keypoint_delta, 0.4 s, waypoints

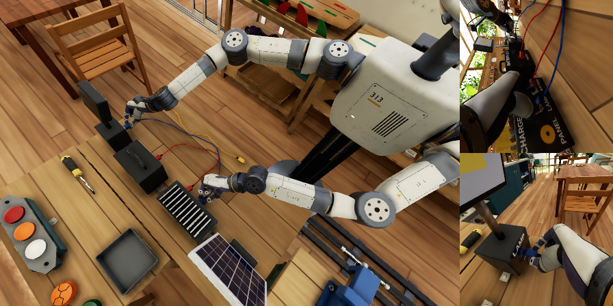R -357 734 524, -46 75 -47, -72 0 70, 5, tips 15 31 124, 16 58 125, 7 45 62, -10 43 56, -22 42 51. L -27 735 214, -49 70 -52, 72 -1 -70, 5, tips 15 -32 124, 18 -58 126, 7 -45 63, -10 -43 56, -22 -42 51. Base. Camera 791, 8 87 48, 100 -9 0

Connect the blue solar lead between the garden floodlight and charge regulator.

R488505475496498502506501496t503530487i506469484m500500500r500500500l500500500 L488506477496498501505500496t503469486i505532483r500500500l500500500 B500500499
